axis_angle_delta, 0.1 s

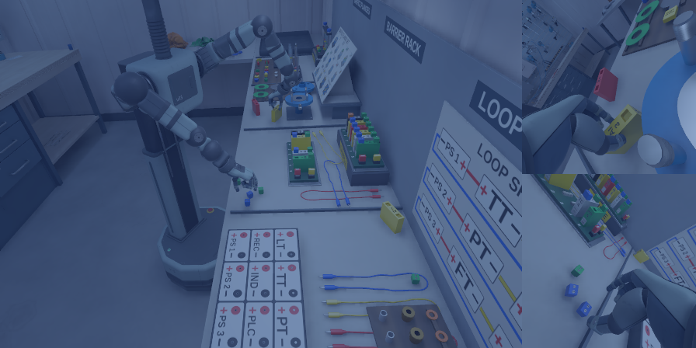R 537 -183 79, 0 0 -100, 86 51 0, 33, tips 13 8 104, 13 71 105, 5 36 62, -8 33 56. L 282 472 65, 0 0 -100, 100 6 0, 11, tips 13 -20 105, 13 -53 105, 5 -36 62, -8 -34 55. Base. Camera 1097 -883 796, -46 66 -59, 84 53 -7

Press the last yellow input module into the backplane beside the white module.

right position: 0.0 0.0 0.0; gripper: 3.2; thumb: 0.0 0.0 0.0; index: 0.0 0.0 0.0; middle: 0.0 0.0 0.0; ring: 0.0 0.0 0.0
left position: 0.0 0.0 0.0; gripper: 0.0; thumb: 0.1 -1.5 -0.4; index: 0.2 1.4 -0.5; middle: 0.1 0.0 -0.3; ring: 0.0 0.0 -0.2
base: 0.0 0.0 0.0
